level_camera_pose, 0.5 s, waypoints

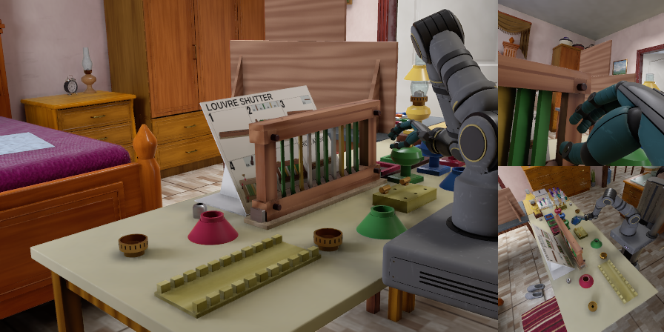R 370 324 1467, -72 49 50, 15 -59 80, 21, tips 13 23 104, 20 56 105, 5 56 105. Base. Camera 479, -1 25 97, 100 3 0
R593581617428549550515441580021t500500500i500500500m500500500 B500500500

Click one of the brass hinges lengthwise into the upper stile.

R588590608455586525459455579023t500498500i500501501m500501500
